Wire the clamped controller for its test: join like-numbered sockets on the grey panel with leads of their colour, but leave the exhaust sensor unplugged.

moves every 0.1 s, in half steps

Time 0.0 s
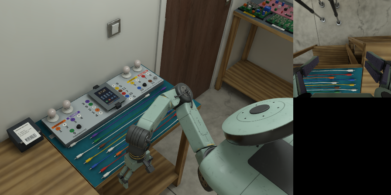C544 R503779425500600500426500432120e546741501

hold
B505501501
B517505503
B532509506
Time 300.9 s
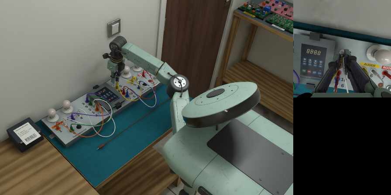C544 R468791581489599507557500582011e548752528

R500512500
R500512500499500497500
R500512500
R500512500
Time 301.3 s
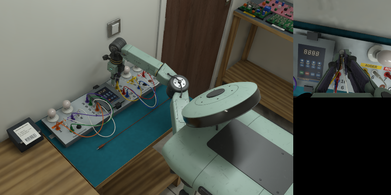C544 R468793581490599507557500582011e548753528

R500514500
R500518500
R500526500
R500532500
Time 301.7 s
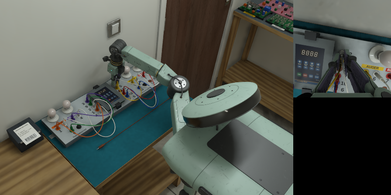C544 R469796581490599508557500582011e549754528

R500528500
hold
R499512502
R499500502
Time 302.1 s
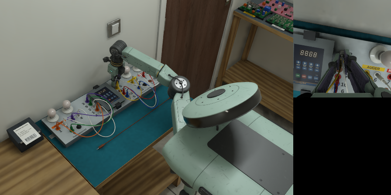C544 R469796581489599508557500582011e549754528

R500498500
R500496500
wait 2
R500496500500500500510
R500496500500500500507
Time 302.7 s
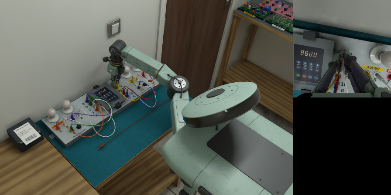C544 R468796581490599507557500582012e548754528

hold
hold
R500492500
R500474500
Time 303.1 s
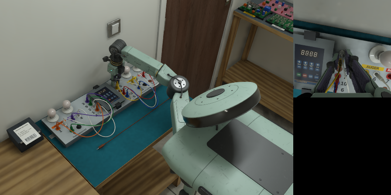C544 R469795581490599507557500582018e548754528

R502452496
R508438492
R517428481500500500540
R526422463500502500540
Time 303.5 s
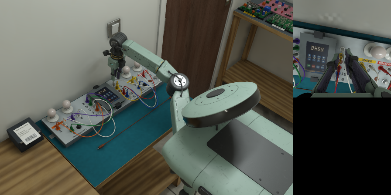C544 R470782579490599507557500582018e548747526

R533430440499504497540
R540452419497506497540
R541470407495508496540
R541476402494508493540
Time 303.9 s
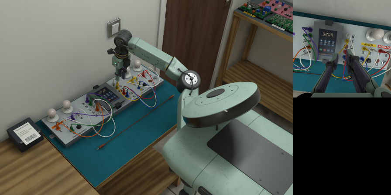C544 R478771563492599507561500580025e560740523

R541478402494508493540
R541476402493510495537
R542476405493510495500
R540478404494508493500
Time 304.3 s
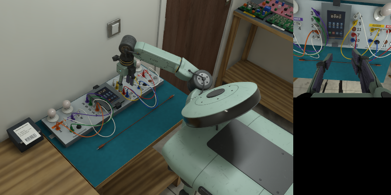C544 R486766545495600504565500576055e572735519

R538480408493508495500
R534480419493508495500
R526484437493506495500
R518492458
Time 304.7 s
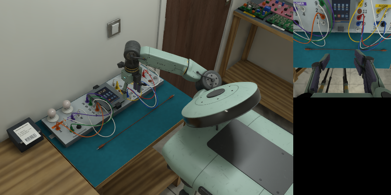C544 R494761525499600501570499572070e579730514

R510496476496502498500
hold
hold
hold
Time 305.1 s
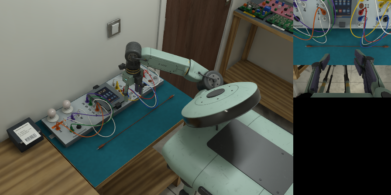C544 R495761522500600500570500571070e580730513

hold
hold
hold
hold
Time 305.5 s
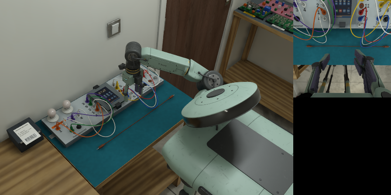C544 R495761522500600500570500571070e580730513

hold
hold
hold
hold
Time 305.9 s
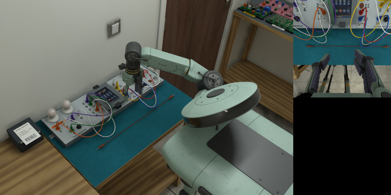C544 R495761522500600500570500571070e580730513

done
